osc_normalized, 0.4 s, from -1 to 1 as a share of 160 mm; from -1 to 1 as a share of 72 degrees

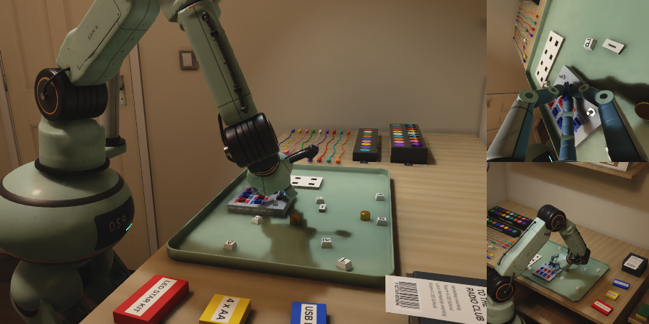R 434 62 52, -2 80 -60, -4 -60 -80, 9, tips 0 -15 146, 10 6 145, -9 6 145. Base. Camera 644 -768 352, -32 91 -27, 95 32 -4

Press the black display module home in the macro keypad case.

[0.000, 0.001, -0.010, 0.023, 0.007, 0.001, 0.89, 0.000, -0.005, 0.007, 0.008, 0.005, 0.004, -0.007, -0.003, 0.005, 0.000, 0.000, 0.000]
